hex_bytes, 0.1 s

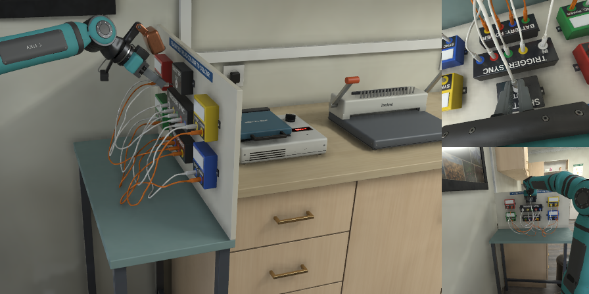R -158 483 1561, 72 65 25, -34 1 94, 11. Base. Camera 797, 1 40 92, 100 -3 0

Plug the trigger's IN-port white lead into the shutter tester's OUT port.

7E57FD81A800800800FF5800800800
